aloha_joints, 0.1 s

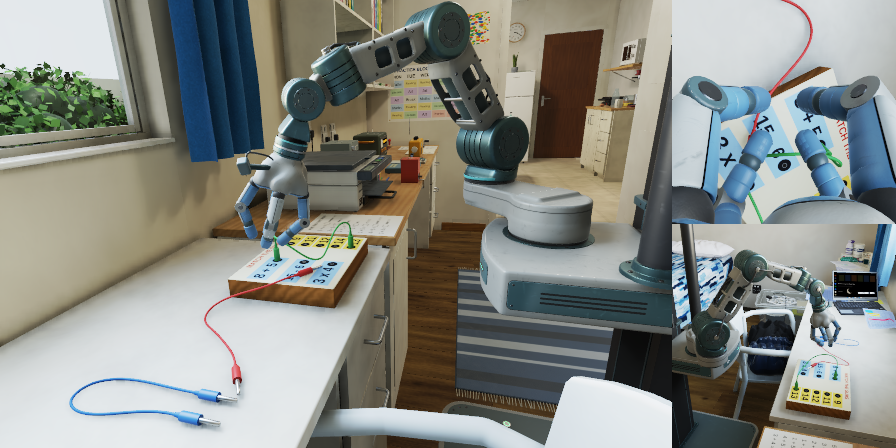R joints 50 -94 28 90 12 43 98, 571 176 905, 32 10 -94, 42 -90 5, 38, tips 0 -29 158, 28 0 157, 0 28 157, -29 0 157. Torso joints 529. Base. Camera 199 800 1140, 33 -90 -30, -94 -33 -5
[0.880, -1.633, 0.497, 1.566, 0.211, 0.756, 1.708, 0.23, 0.000, -0.029, 0.158, 0.028, 0.000, 0.157, 0.000, 0.028, 0.157, -0.029, 0.000, 0.157, 0.529, 0.000, 0.000, 0.000]

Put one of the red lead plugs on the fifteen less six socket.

[0.750, -1.441, 0.636, 1.404, 0.085, 0.967, 1.879, 0.23, 0.000, -0.029, 0.158, 0.028, 0.000, 0.157, 0.000, 0.028, 0.157, -0.029, 0.000, 0.157, 0.529, 0.000, 0.000, 0.000]
